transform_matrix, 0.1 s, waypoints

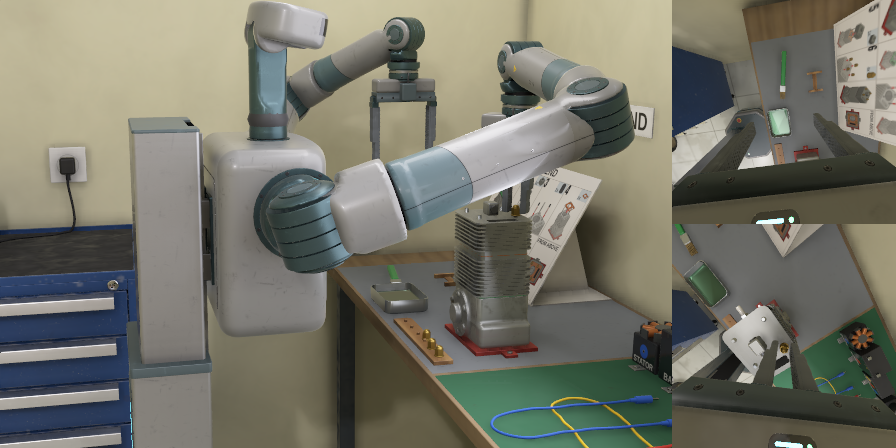R 519 65 1118, 0 1 -100, 72 -70 0, 22. L 421 434 1165, 0 0 -100, 100 -2 0, 108. Base. Camera -190 -1444 1428, 23 95 -21, 97 -24 0
right matrix: 0.696 0.718 -0.001 0.519 0.718 -0.696 0.005 0.065 0.003 -0.005 -1.000 1.118; gripper: 0.022
left matrix: 0.021 1.000 0.003 0.421 1.000 -0.021 0.002 0.434 0.002 0.003 -1.000 1.165; gripper: 0.108
base: 0.000 0.000 0.000

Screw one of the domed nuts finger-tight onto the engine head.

right matrix: 0.706 0.708 0.000 0.519 0.708 -0.706 0.005 0.065 0.004 -0.004 -1.000 1.118
left matrix: 0.013 1.000 0.001 0.421 1.000 -0.013 0.002 0.434 0.002 0.001 -1.000 1.165
base: 0.001 0.000 0.000
